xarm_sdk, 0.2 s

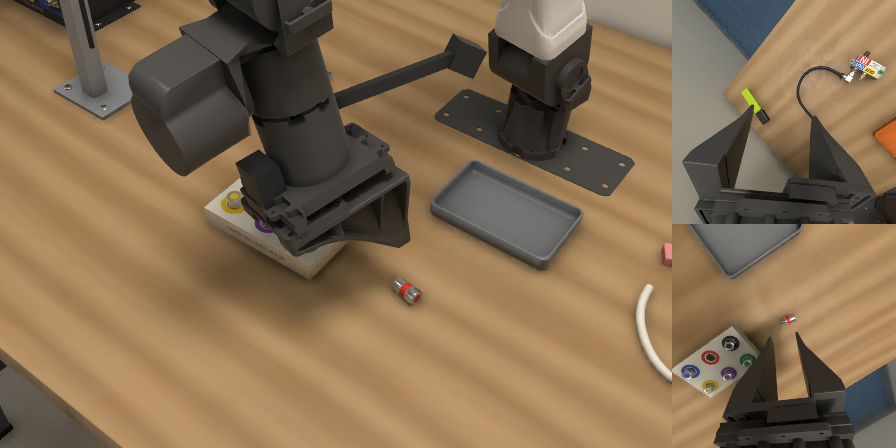R 313 -308 72, -9 26 -96, 33 92 22, 30. L 374 302 155, 46 -13 -88, -78 -54 -32, 75. Camera 698 -72 523, -56 -42 -71, -61 79 1
right.set_servo_cartesian([313.4, -307.5, 72.0, 167.1, -9.8, 162.4])
right.set_gripper_position(340)
left.set_servo_cartesian([374.5, 301.6, 155.1, -159.9, -20.6, -62.4])
left.set_gripper_position(850)

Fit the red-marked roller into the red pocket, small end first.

right.set_servo_cartesian([315.9, -297.4, 64.8, 172.8, -10.4, 178.3])
